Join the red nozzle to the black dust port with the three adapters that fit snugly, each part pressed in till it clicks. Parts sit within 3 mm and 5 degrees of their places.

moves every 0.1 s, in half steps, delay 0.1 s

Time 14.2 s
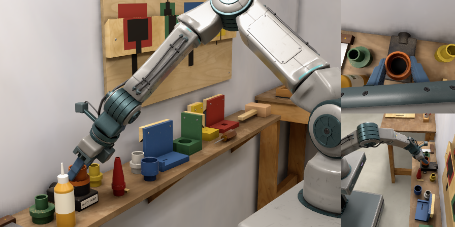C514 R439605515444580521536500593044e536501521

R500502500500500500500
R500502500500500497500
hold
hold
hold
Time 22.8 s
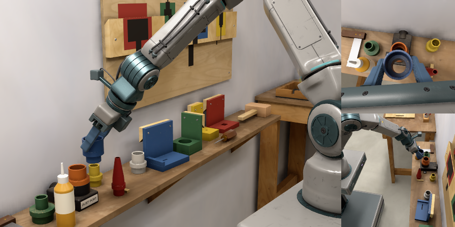C514 R451585510445581520535500594050e551482508

R475502511
R462506516501500499500
R456508516
R459510516
R466512514
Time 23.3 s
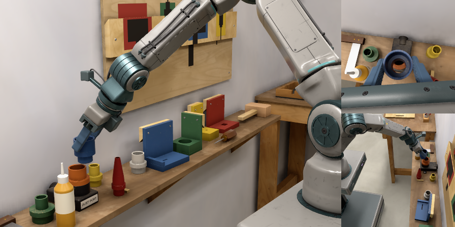C514 R444586513446582521535499594050e546487511

R483516509e483522514
R494518503
R500520500
R499522499
R500528500
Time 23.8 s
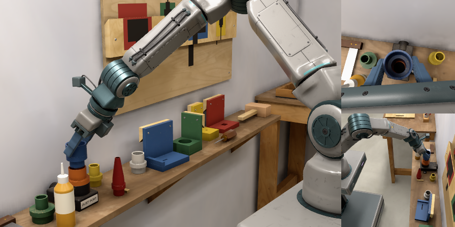C514 R439590515446581521535500594050e542491514

R501528501
R501518501
hold
R500504500
hold
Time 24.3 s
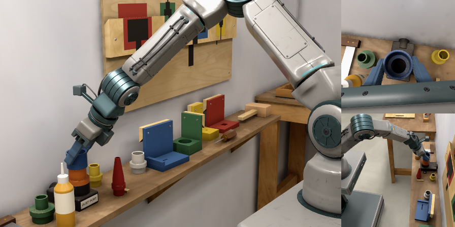C514 R439595515445581520535500594050e540493515

R500506500
R500510500
R500514500
R500518500
R500524500
R500528500
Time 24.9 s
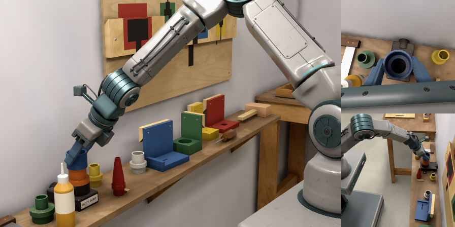C514 R439595515445581521535500594051e540493515

R501532501
R501536501
R497502500
R499504501
hold
